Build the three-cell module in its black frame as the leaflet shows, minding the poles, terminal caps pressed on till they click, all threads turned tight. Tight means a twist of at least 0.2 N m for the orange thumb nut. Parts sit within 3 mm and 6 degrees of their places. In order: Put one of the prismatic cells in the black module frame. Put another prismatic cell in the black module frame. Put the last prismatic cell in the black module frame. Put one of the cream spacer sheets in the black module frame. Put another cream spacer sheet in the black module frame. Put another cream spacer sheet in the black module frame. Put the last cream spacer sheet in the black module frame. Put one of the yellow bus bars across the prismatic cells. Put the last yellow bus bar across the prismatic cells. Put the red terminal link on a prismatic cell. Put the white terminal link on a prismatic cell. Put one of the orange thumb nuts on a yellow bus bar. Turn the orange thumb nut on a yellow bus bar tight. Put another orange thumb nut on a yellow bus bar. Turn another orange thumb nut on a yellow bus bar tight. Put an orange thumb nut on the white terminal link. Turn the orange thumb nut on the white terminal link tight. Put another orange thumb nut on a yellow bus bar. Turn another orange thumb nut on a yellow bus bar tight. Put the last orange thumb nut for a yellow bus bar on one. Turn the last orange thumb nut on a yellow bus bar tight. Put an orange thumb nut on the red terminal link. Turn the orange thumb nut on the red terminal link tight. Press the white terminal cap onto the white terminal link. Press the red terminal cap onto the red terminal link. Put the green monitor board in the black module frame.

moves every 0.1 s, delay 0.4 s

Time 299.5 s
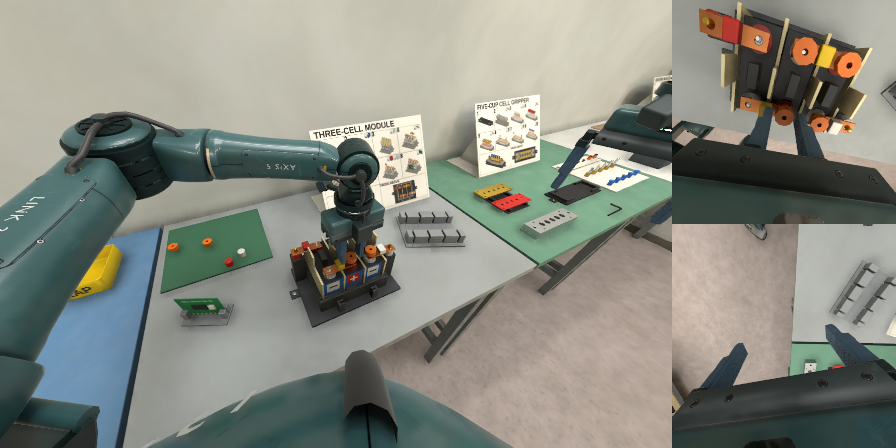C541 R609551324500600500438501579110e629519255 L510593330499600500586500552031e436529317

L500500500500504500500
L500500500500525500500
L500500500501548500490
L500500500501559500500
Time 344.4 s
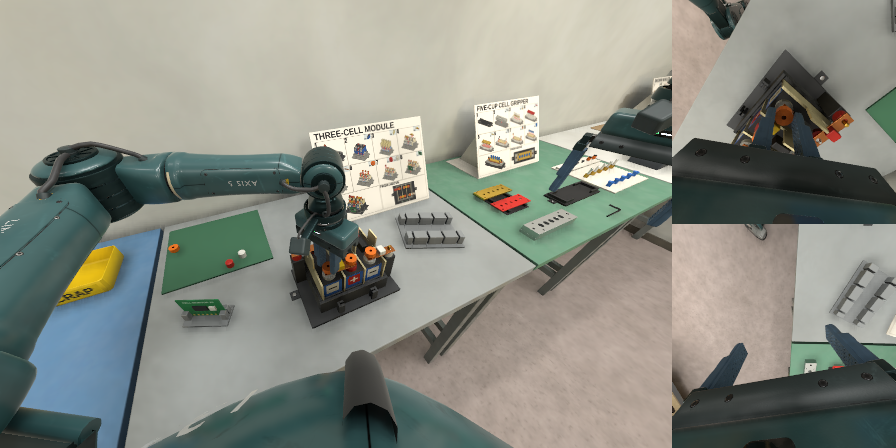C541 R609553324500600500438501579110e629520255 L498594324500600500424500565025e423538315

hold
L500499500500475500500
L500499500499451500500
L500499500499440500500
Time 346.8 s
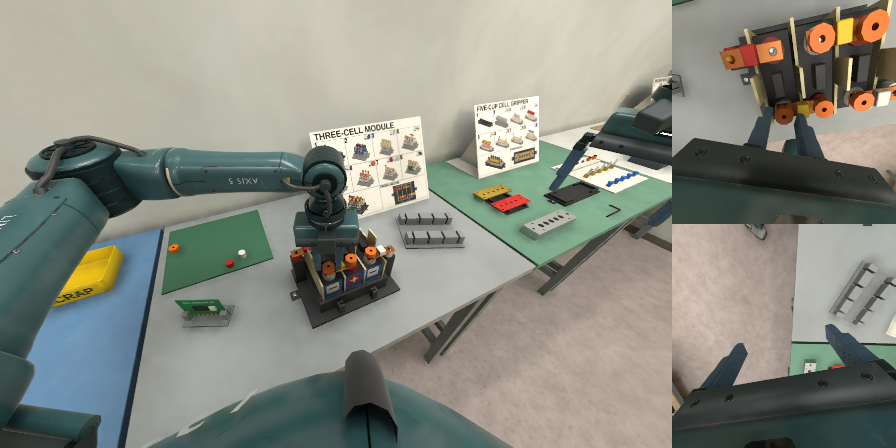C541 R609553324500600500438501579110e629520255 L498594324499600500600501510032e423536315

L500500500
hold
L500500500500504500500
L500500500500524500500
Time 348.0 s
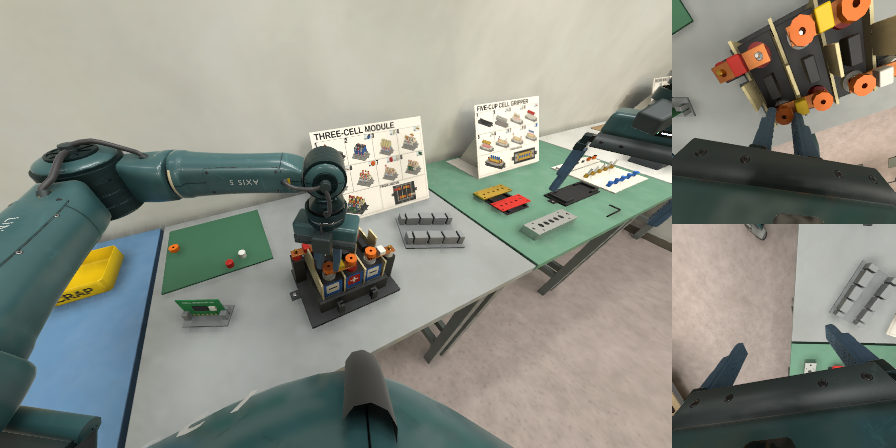C541 R609553324500600500438501579110e629520255 L498594324499600500594501467024e423537315

L500500500500561499500
L500500500500561500500
L500500500500560500500
L500500500500560500500
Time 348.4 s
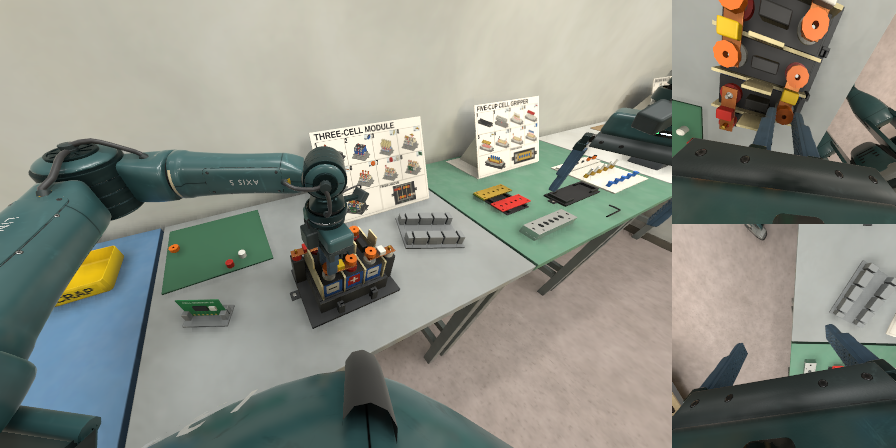C541 R609553324500600500438501579110e629520255 L498594324499600500536500407024e423537315

L500500500500561500500
L500500500500560500500
L500500500500560500500e501497500
L500500500500560500500
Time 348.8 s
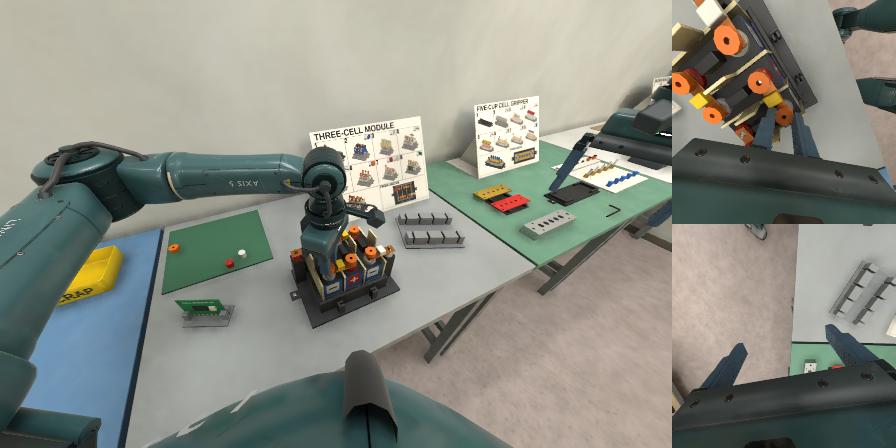C541 R609553324500600500438501579110e629520255 L498594324500600500451500413024e423538315

L500500500500560500500
L500500500500560499500
L500500500500557499500
L500500500500538499500
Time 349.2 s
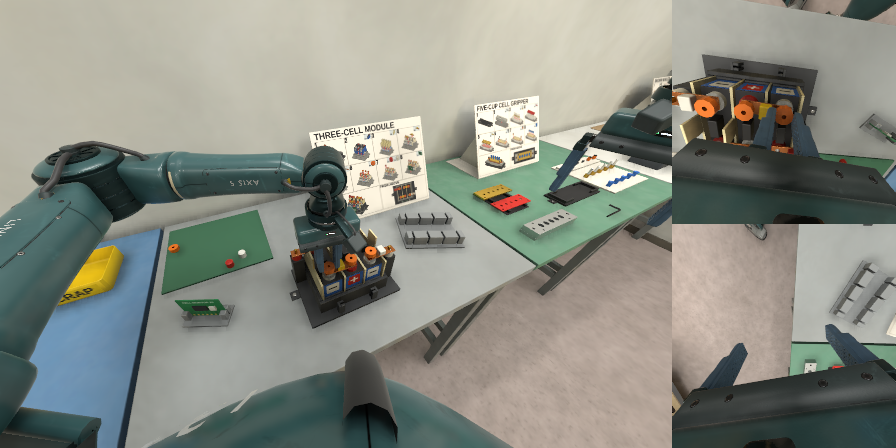C541 R609553324500600500438501579110e629520255 L498594324499600500402499481024e423538315

L500500500500516499510
L500500500500504500508
hold
hold
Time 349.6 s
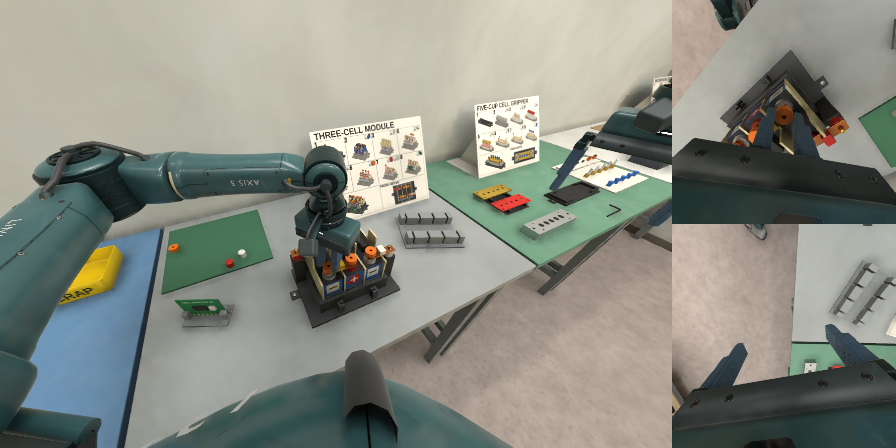C541 R609552324500600500438501579110e629520255 L498594325499600500418499557024e423538315

hold
hold
L500500500500483500500
L500500500499466500500
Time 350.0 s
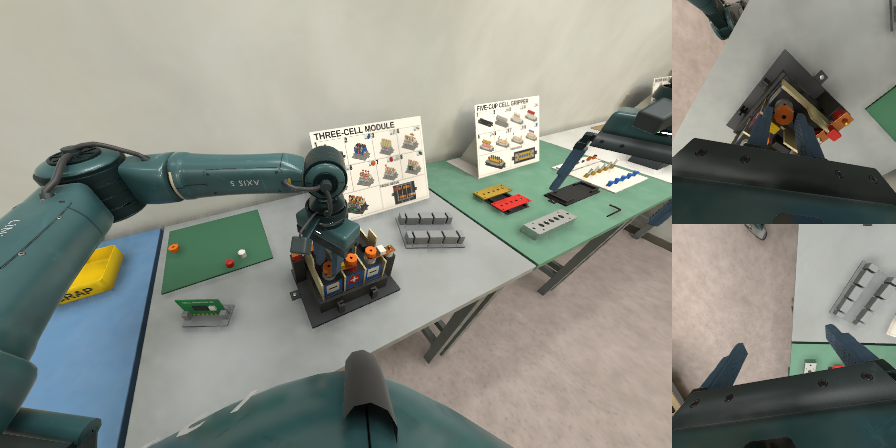C541 R609552324500600500438501579110e629520255 L498594324499600500422499562032e423538315

L500500499499459500500
L499500500500461500500
L499500500500476500500
L500500500500490500469
hold
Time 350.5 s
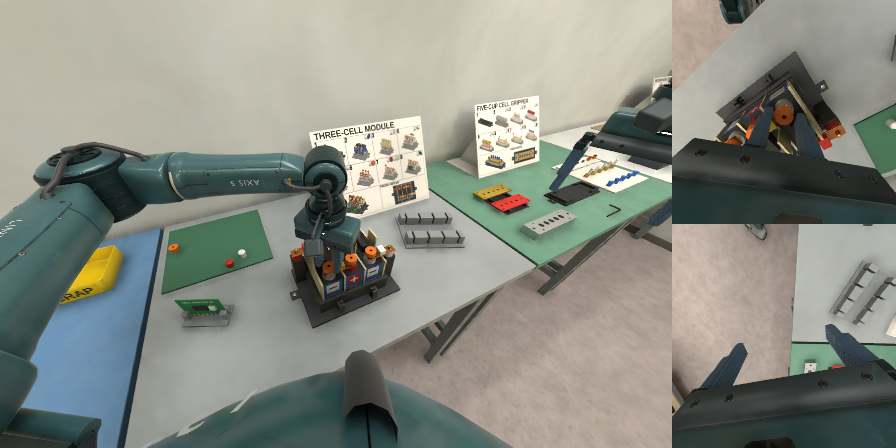C541 R609552324500600500438501579110e629520255 L498594324499600499406500535032e423538315

hold
hold
L500501500500504500500
L500501500500522500500e500498500
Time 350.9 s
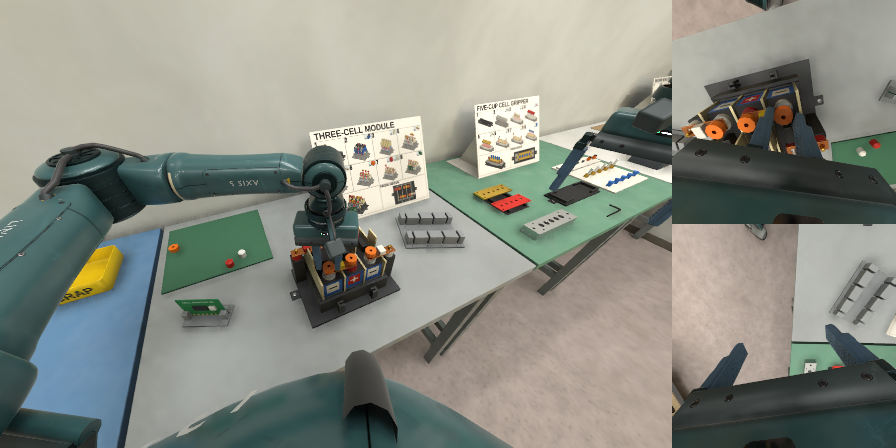C541 R609552324500600500438501579110e629520255 L498594324500600500400500506026e423539315

L500501500500542500500
L500501500501553500500
L500501500501551500500
L500500500500532500500
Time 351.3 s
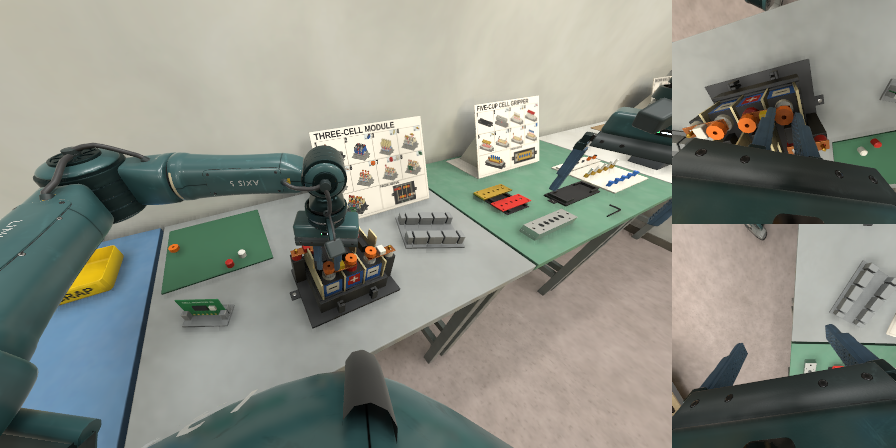C541 R609552324500600500438501579110e629520255 L498594324500600500401500510025e423539315

L500500500499513500500
hold
hold
L500500500500501500510
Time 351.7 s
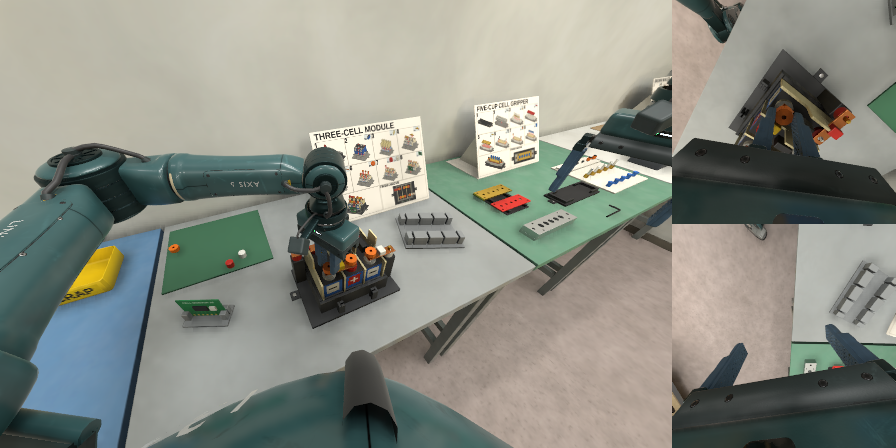C541 R609553324500600500438501579110e629520255 L498594324499600500429499570024e423539315

L500500500500500500508
hold
hold
L498498500
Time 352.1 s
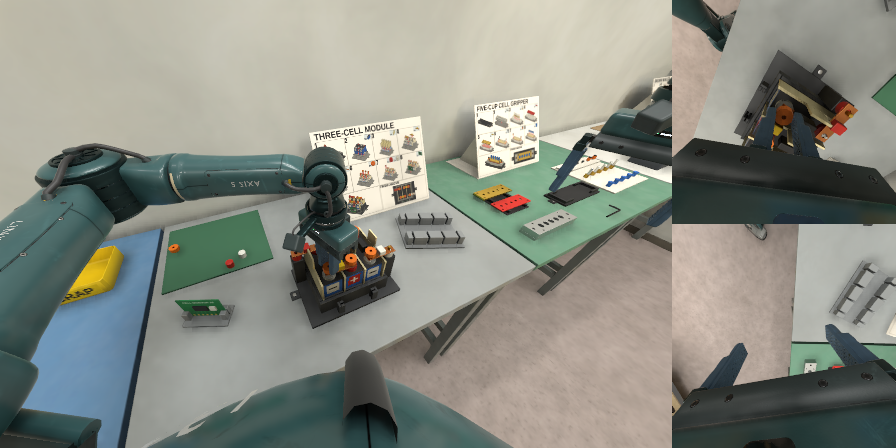C541 R609553324500600500438501579110e629520255 L498594324499600500432500574024e423539315

L492488502500496499500
L483478506500489499506
L466483512500479500500
L451494516500470500500
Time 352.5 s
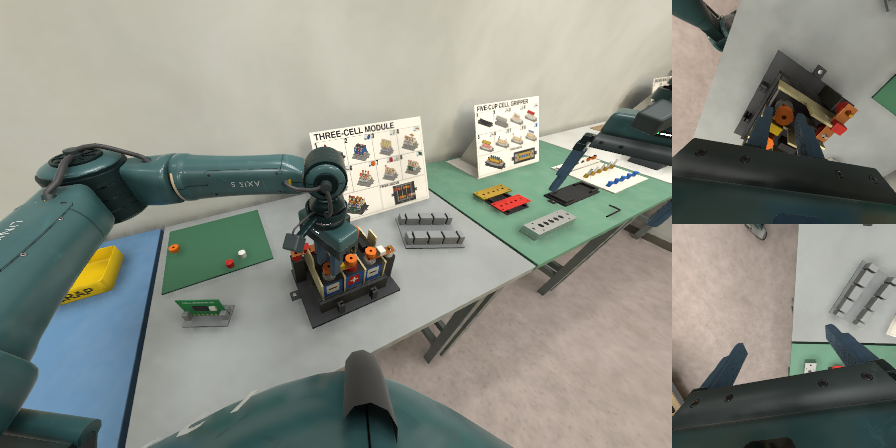C541 R609553324500600500438501579110e629520255 L498594324499600500432500574032e423539315

L443503519500466500500e454500477
L442507519500465500500e458499475
L444510518499466501500
L444512518499466501500
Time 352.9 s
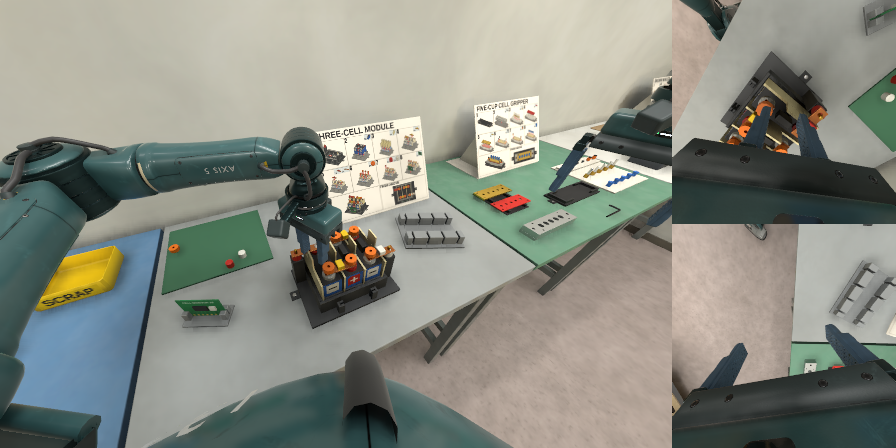C541 R609553324500600500438500579110e629520255 L488588328500600500418500557038e416536313

L444513519500466500500
L445514518500466500500
L445514518500466501500
L444514518500466501500
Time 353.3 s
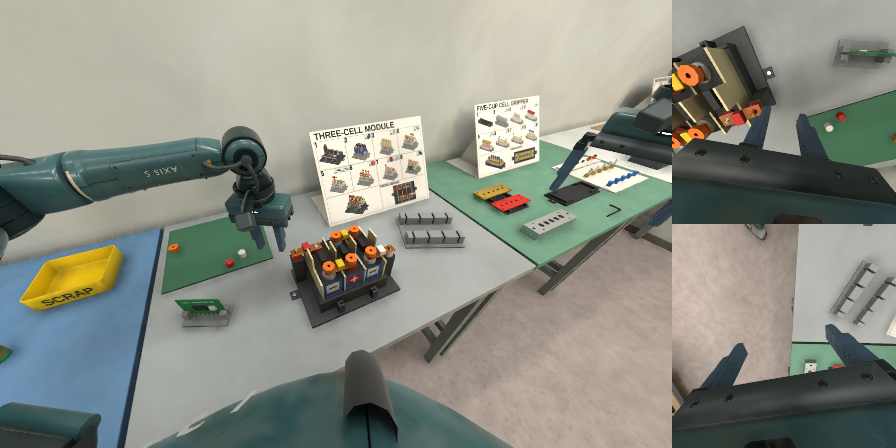C541 R609552324500600500438501579110e629520255 L464591336500600499401500510038e398536302

L444514518500466501500
L444513518500466500500
L445513518500467500500
L445514518500467501500e494499492
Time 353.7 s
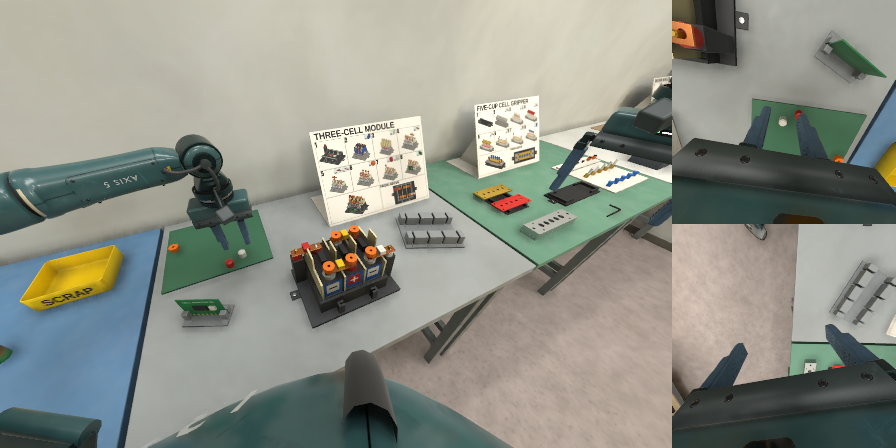C541 R609552324500600500438501579110e629520255 L441596344500600499408500461038e387539292

L444515518500466501500e497500495
L445513518500467500500
L445514518500466500500
L449515517500468501500
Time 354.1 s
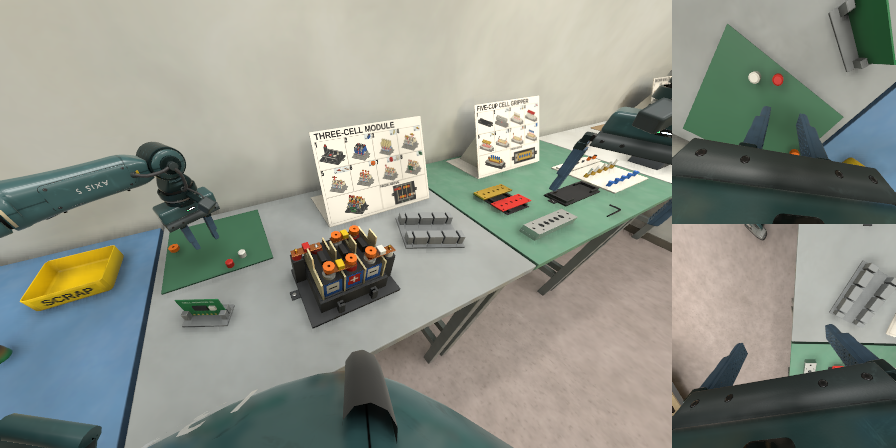C541 R609552324500600500438501579110e629520255 L417602352501600499438500422038e382541286

L459518514500475501500
L473519510501484501500
L488513505501493501500
hold
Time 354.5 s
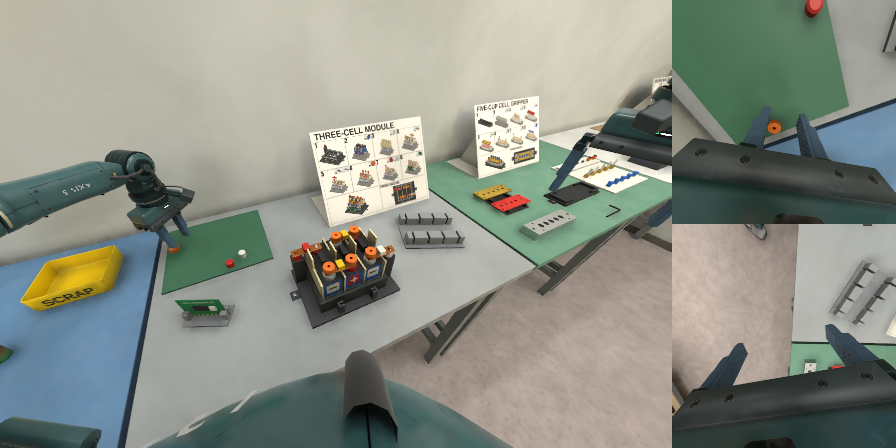C541 R609553324500600500438501579110e629520255 L394608359501600499482499402038e382543285

L501500500500500500500
hold
hold
hold
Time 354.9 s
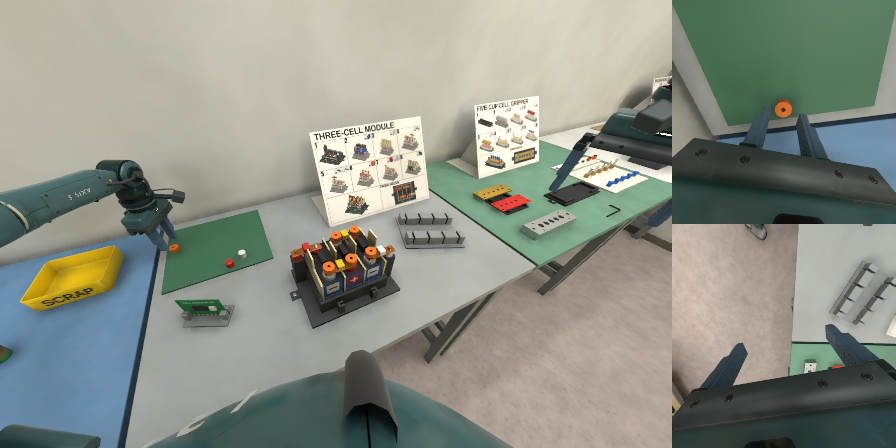C541 R609553324500600500438501579110e629520255 L384615363500600499503499400038e384546288

hold
L500506501500499500500
L501513501500498500500
L501515500500498500500
L500512500
L500507500
L500502500501500500463
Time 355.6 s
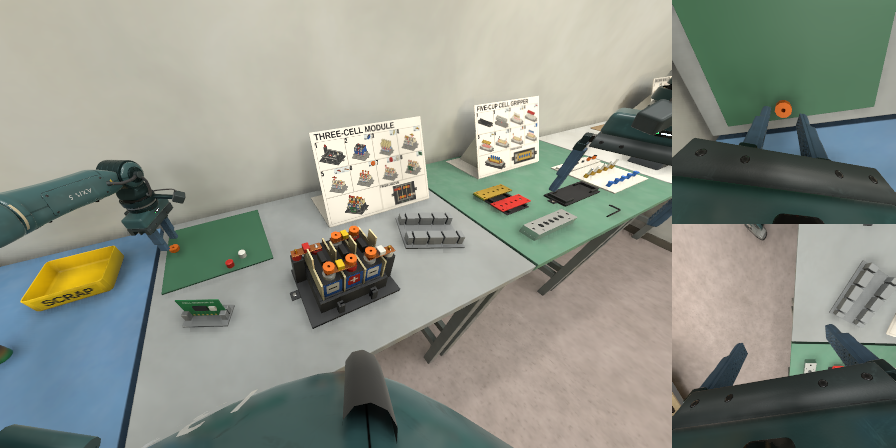C541 R609553324500600500438501579110e629520255 L384615363500600499503499400038e385546289

L500500500
hold
hold
L502498500499499500500
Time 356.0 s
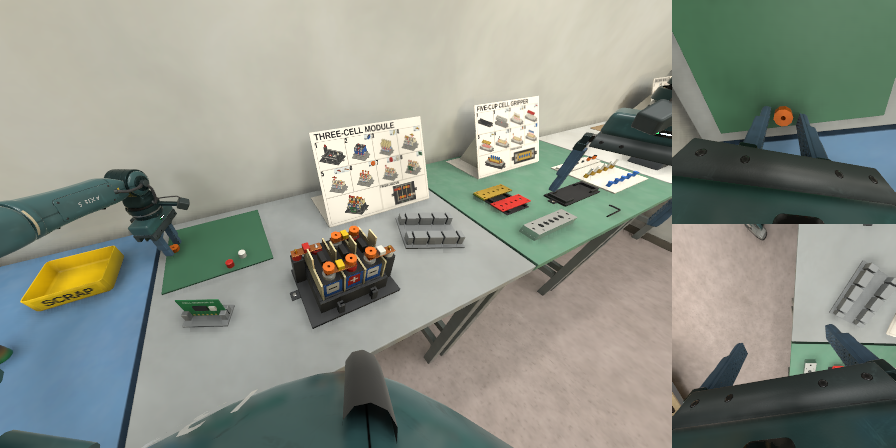C541 R609553324500600500438501579110e629520255 L384620363500600499505499400038e386548290

L511488499499494500500
L522477497500487500500
L538474493500478500500
L550477491500472500500
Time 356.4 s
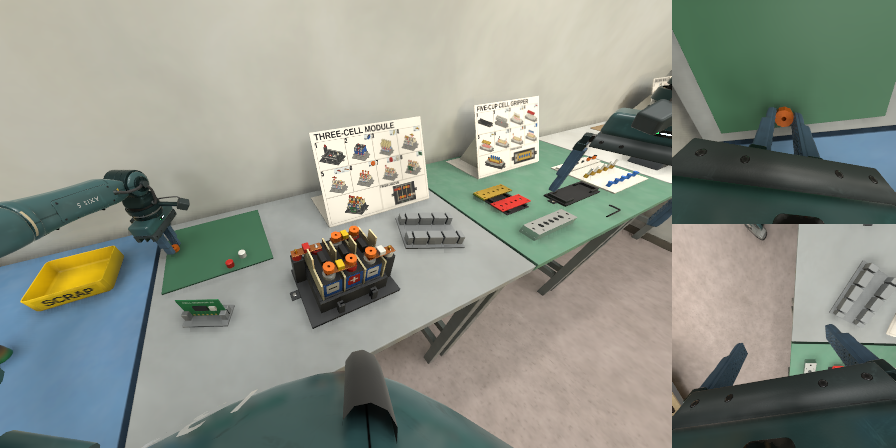C541 R609553324500600500438501579110e629520255 L384620363500600500505500400024e385548289

L557480490500468500500
L557481490499467499500e503490505
L558481490499467499500e508491511
L558480490499467499500
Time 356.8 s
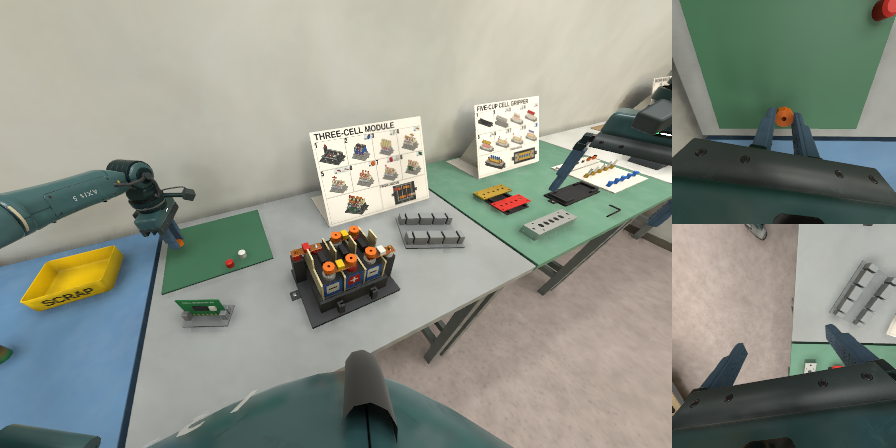C541 R609553324500600500438501579110e629520255 L393613361500600500523500403024e383545287

L559480490500467499500
L558480490500467500500
L558480490499467500500
L558481490499467499500
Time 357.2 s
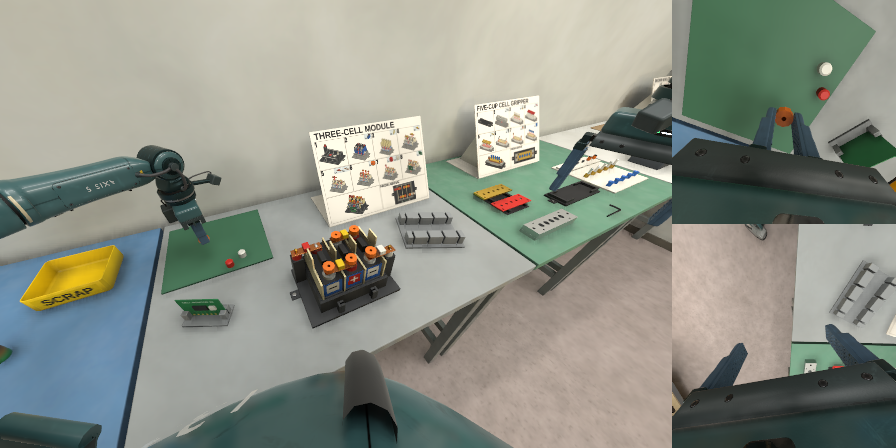C541 R609552324500600500438501579110e629520255 L417604357500600500564500424024e384541289

L558481490499467499500e526490522
L558481490499467500500
L558481490499467500500
L558483490500467500500
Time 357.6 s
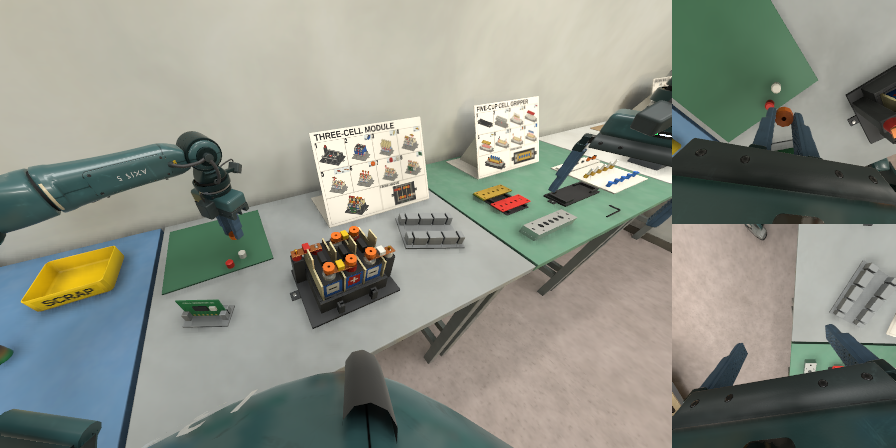C541 R609553324500600500438501579110e629520255 L441596352500600500592500461024e391540296

L558489489500467499500
L555496490499468499500
L540508493499476500500
L525517496500485500500
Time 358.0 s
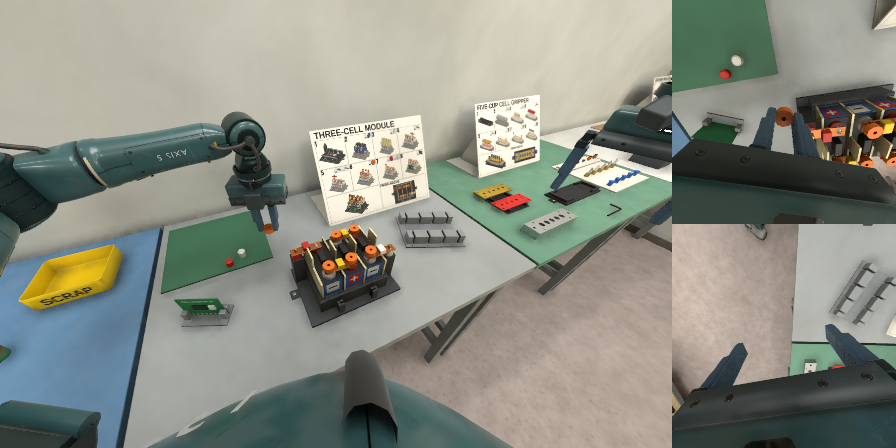C541 R609552324500600500438501579110e629520255 L466587348500600500600500508024e403534306

L511515498
L503506499500498499500
hold
hold
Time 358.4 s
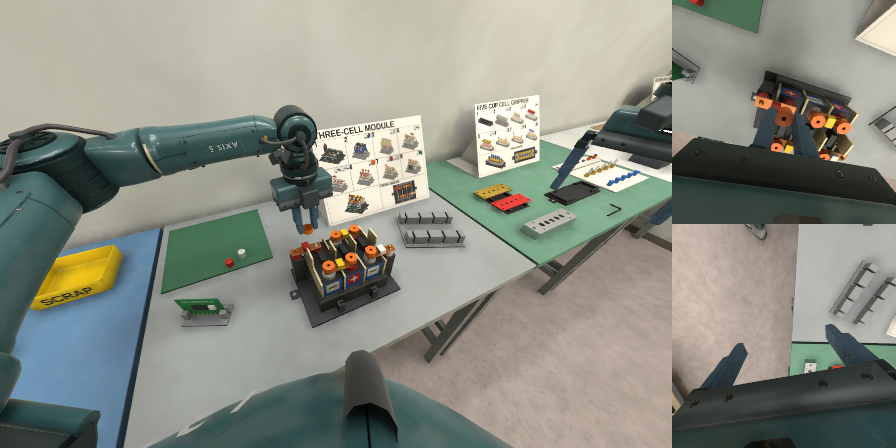C541 R609552324500600500438501579110e629520255 L487586344500600499587501549024e418533313

L499504500500500501500
L499508500
L500510500
L500509501
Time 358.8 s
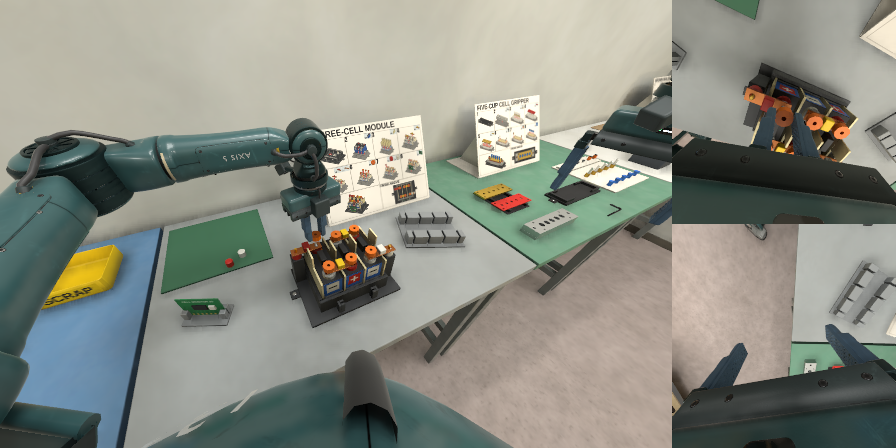C541 R609552324500600500438501579110e629520255 L490589343500600500584500554024e420535314

L500506500
hold
L500502501
hold
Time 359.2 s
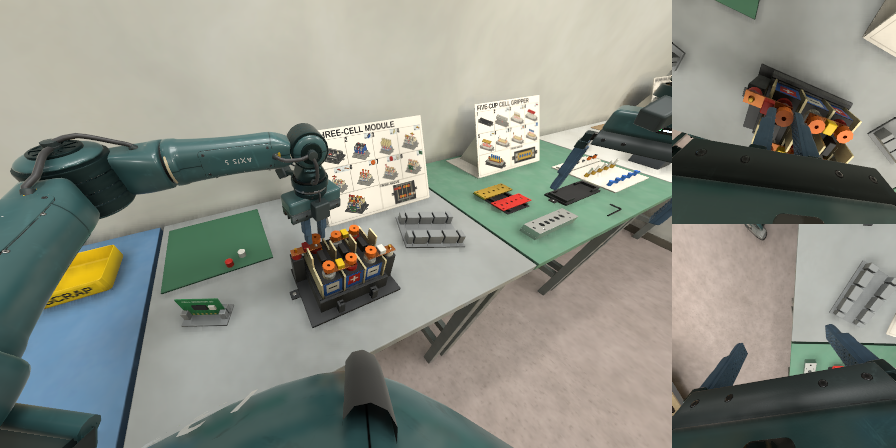C541 R609552324500600500438501579110e629520255 L490592343499600500584501554024e420536314

L500502501500504500500
L500502501500524500500
L500502501500546500500
L501501501500557500500
L501501501501560500500e500499500
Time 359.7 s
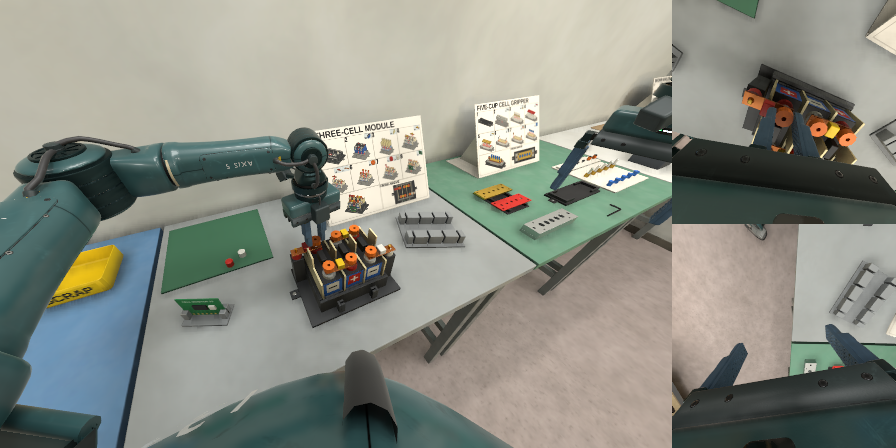C541 R609552324500600500438501579110e629520256 L490593343499600500584501554024e420537314

L501501501501561499500
L501501501500561499500
L501501501500559499500
L500501501500560499500
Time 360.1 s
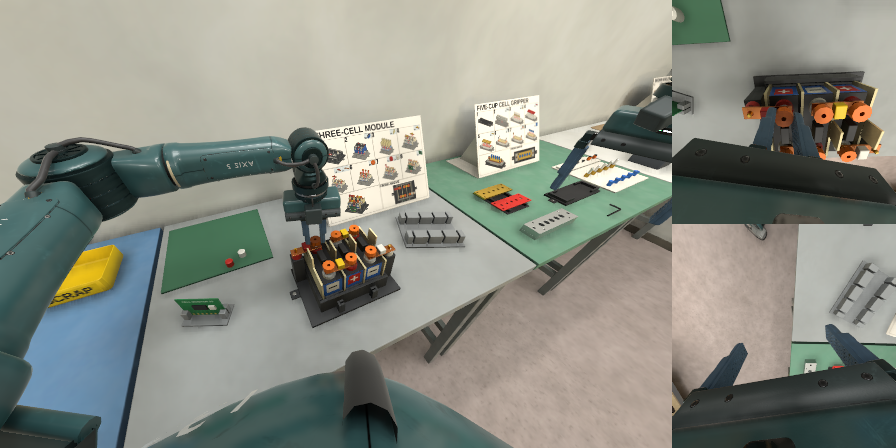C541 R609552324500600500438501579110e629520256 L490593343499600500600501503024e421537314

L500501501500560499500
L500501501500560500500
L500501501500560500500
L500501501500560500500e500499500
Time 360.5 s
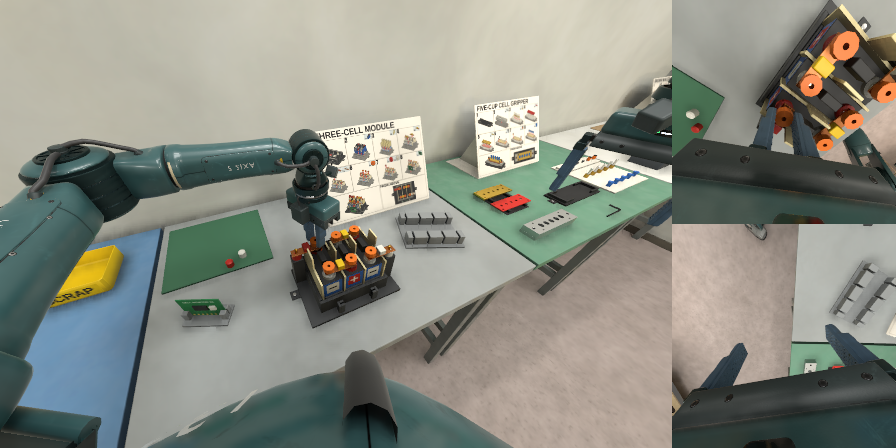C541 R609552324500600500438501579110e629520256 L490594343499600500567501425024e421538314

L500501501500560500500
L500500501499561500500
L500500501499560500500
L500500501500561500500
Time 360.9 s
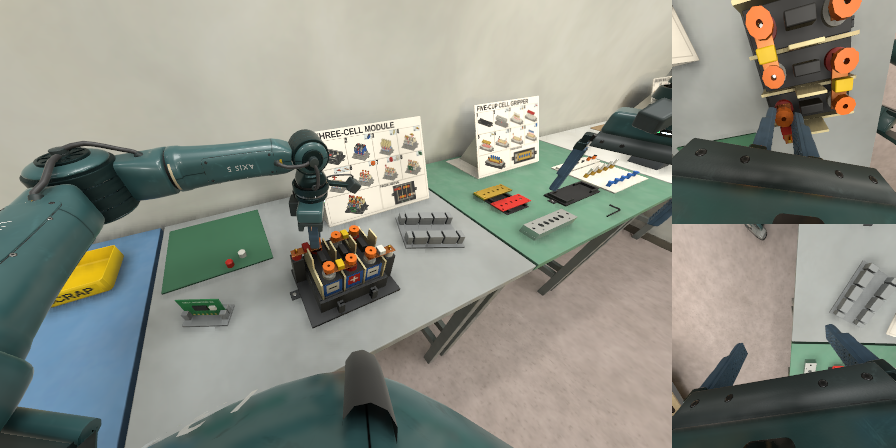C541 R609552324500600500438501579110e629520256 L490594343499600501486500401023e421538314

L500500501501560500500
L500500501500556500500
L500500501500537500500
L500500501500514500510
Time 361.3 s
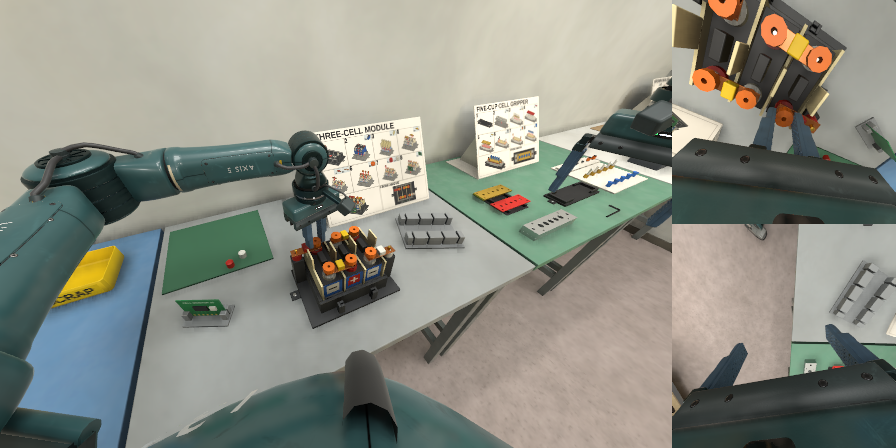C541 R609553324500600500438501579110e629520255 L490594343499600500415499447024e420539314

L500500501500503499508
hold
hold
hold
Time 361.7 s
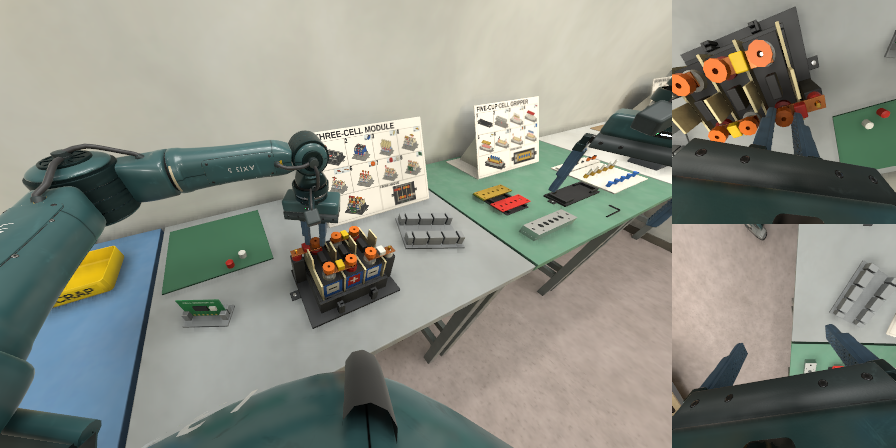C541 R609553324500600500438501579110e629520255 L490594343499600500401499517023e421539314

hold
L500500500500475501500
Re500500499 L500500500500450501500e501496500
L500500500500439500500
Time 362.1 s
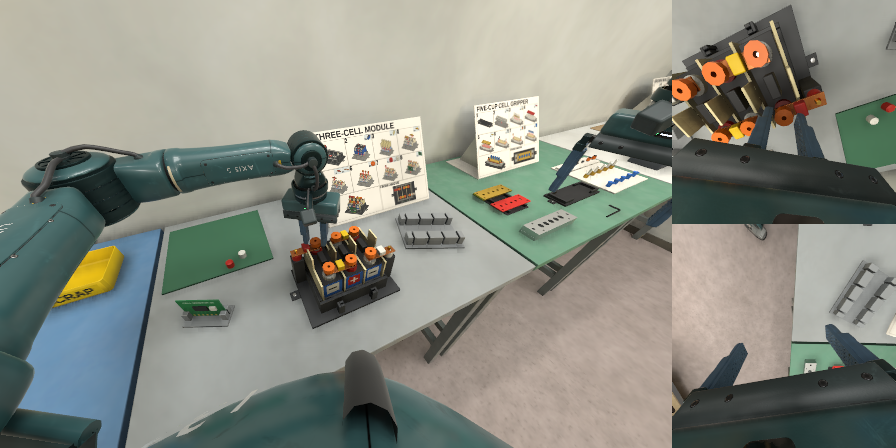C541 R609553324500600500438501579110e629520255 L490594343500600500402500520031e420539314

L500500500500439500500
L500500500500438500500
L500500500500439500500
L500500500500439500500
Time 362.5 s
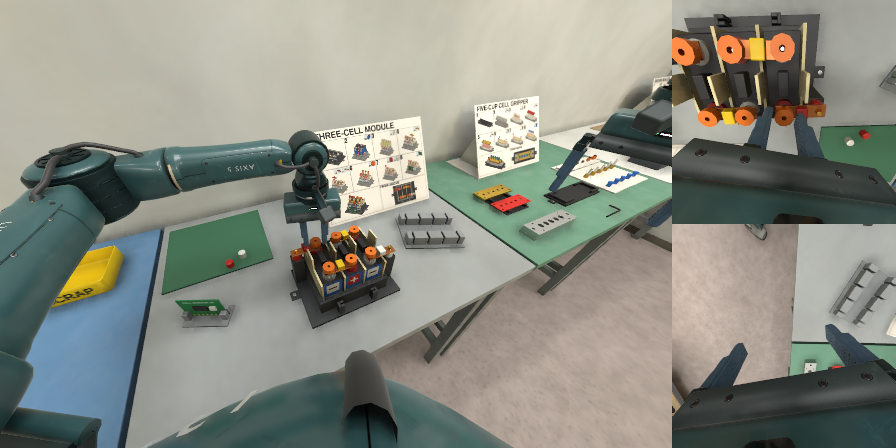C541 R609553324500600500438501579110e629520255 L490594343499600500403499474031e421538314

L500499500500439500500
L500499500500438500500e500497500
L500500499500438500500
L500500499500438500500
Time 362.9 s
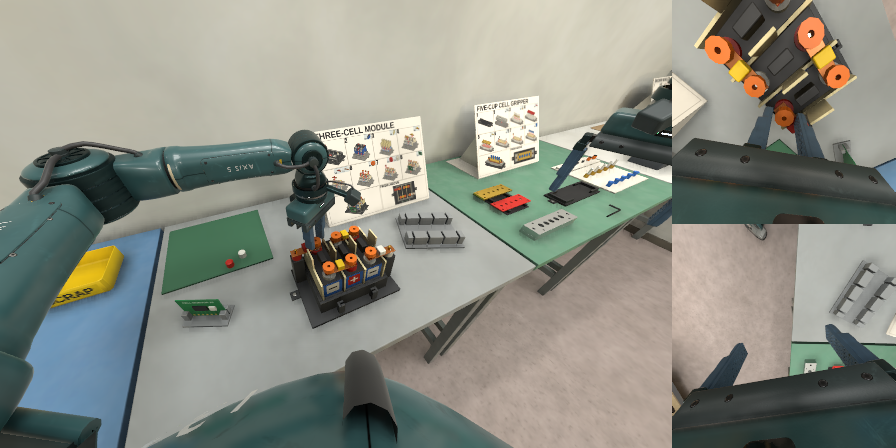C541 R609553324500600500438501579110e629520255 L490594343499600500459500409031e420538314

L500501500500438500500
L500500500500439500500
L501500500500439500500e501497500
L500500500500438500500
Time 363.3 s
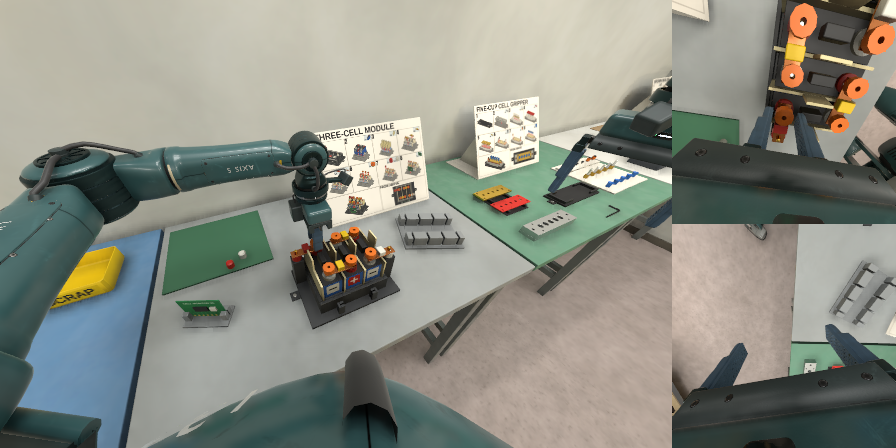C541 R609553324500600500438501579110e629520255 L490595343499600500546501411031e420538314

L500500500500439500500
L500500500499439500500
L500500500499438500500
L500500500500438500500e500497500
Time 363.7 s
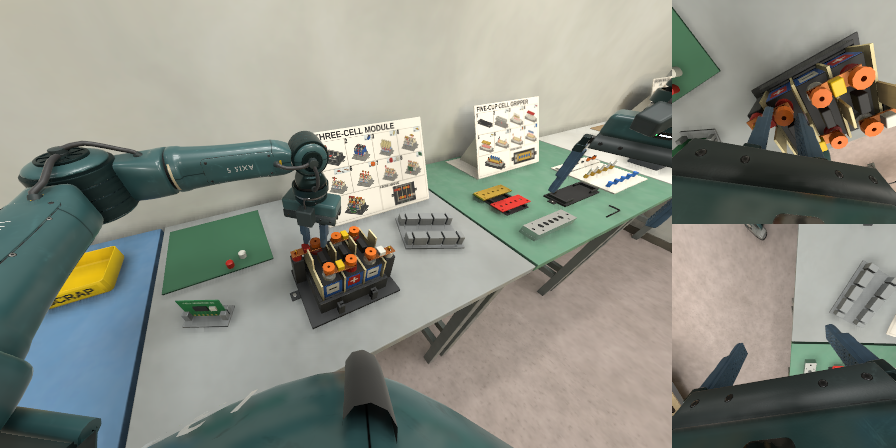C541 R609553324500600500438501579110e629520255 L490594343499600500598501480031e420538314

L500500500500442500500
L500499500500464500500
L500500500500485500486
hold
